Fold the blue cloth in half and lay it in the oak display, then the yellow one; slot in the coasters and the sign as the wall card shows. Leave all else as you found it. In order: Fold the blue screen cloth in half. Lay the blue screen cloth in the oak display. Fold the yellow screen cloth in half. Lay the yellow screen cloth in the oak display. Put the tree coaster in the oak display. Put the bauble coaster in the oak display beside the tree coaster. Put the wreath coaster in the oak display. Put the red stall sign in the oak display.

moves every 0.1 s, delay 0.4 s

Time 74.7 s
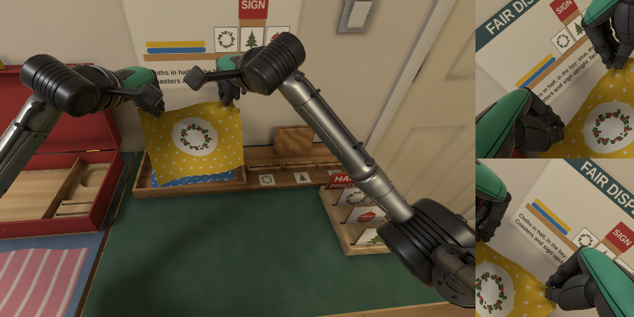C543 R496559369486591540469458585000t515539625i521549625m504546625r488547622l472549609e571575293 L460564365507591542485542411000t515460625i522450626m504452626r487453621l472451609e405575267 E494535

R479521503500507500500 L479521514500507500500
R487519514500505500500 L486519520500505500500
R495516525500502500500 L494516527
R498516529500499500500e498492506 L498515529500499500500
R499517530500498500500e504487509 L498517527500498500500
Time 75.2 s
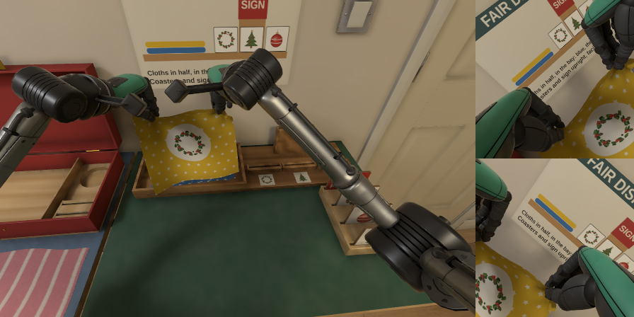C543 R491565368489591541475458587000t515539625i521549625m504546625r488547622l472549609e566577293 L454570367510591541478542412000t515460625i522450626m504452626r487453621l472451609e402575263 E494535

R499518528500497500500e503489507 L498519524501497500500
R499520527500497501500e499494504 L498521522501496500500
R498521526501496501500 L497521521501496500500
R499521526501496500500 L498521521500496500500
R499521526501496500500 L499521521500496500500
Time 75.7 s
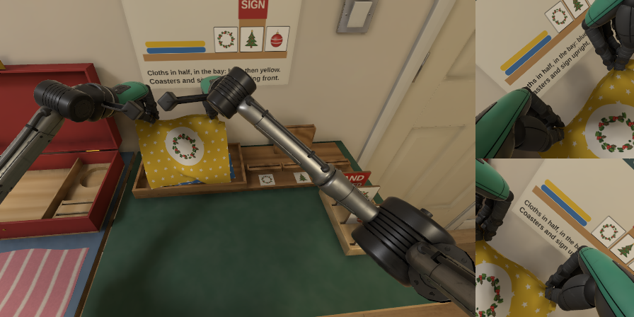C543 R486574380490591540478458588000t515539625i521549625m504546625r488547622l472549609e562574295 L450579380512591540475542413000t515460625i522450626m503451626r487453621l472451609e405575267 E494535

R499521526500496501500 L498521520500495500500
R499522522500496501500 L498522517501496500500
R500522516501497500500 L499522512501497500500
R500522505501498500500 L500522503
R501522495 L500520494
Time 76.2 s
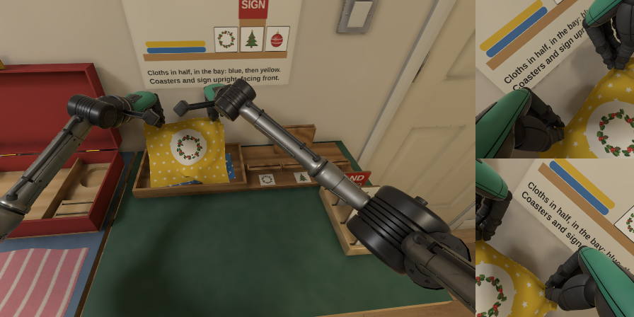C543 R485586394488591540472458586000t515539625i521549625m504546625r488547622l472549609e559571297 L449591391510591540481542411000t515460625i522450626m504452626r487453621l472451609e413576273 E494535

R502518484 L501516484
R503513475 L502510477
R504510470 L503508474
R503510470 L503508474
R502512473 L502511476
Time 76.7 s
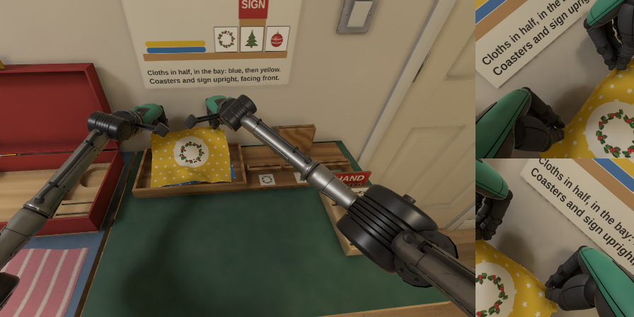C543 R485598399486591539468458585000t515539625i521549625m504546625r488547622l472549609e556572296 L448603396508591541484542411000t515460625i522450626m504452626r487453621l472451609e417579273 E494535

R502515476 L502514478
R502518479 L502515482
R502518482 L501515485
R501518487 L501515488
R501518491 L501515491
